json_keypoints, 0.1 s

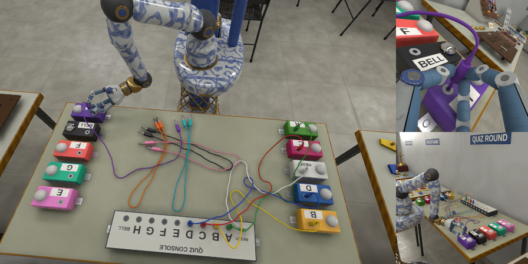R 350 -447 89, 54 -82 -19, -84 -54 -3, 11, tips 0 -18 146, 10 7 143, -7 8 143. Base. Camera 857 23 844, -49 -1 -87, -7 100 3
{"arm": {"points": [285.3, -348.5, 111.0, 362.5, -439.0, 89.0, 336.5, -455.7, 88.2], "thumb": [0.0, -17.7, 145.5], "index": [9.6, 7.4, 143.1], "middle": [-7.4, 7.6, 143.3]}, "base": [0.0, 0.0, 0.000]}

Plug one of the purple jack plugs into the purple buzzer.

{"arm": {"points": [284.0, -346.8, 113.4, 356.5, -439.4, 87.2, 339.2, -450.5, 86.6], "thumb": [0.0, 6.3, 132.0], "index": [-11.0, -7.5, 126.8], "middle": [11.1, -8.8, 126.8]}, "base": [0.0, -0.1, 0.000]}
